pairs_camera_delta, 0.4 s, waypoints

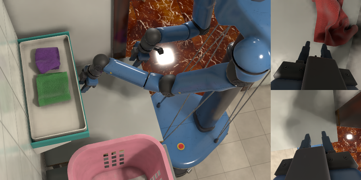R -9 -137 1825, -39 48 79, -24 -88 42, 36. L -259 -16 1778, -48 48 73, -24 -88 42, 36. Base. Camera 2514, 6 -44 -90

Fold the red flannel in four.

R: position x=+0 y=+0 z=+0 | L: position x=-35 y=+20 z=+29 rotation rx=+2.4 ry=+0.0 rz=+1.4 | base forward=+0 left=+0 turn_left=+0.0
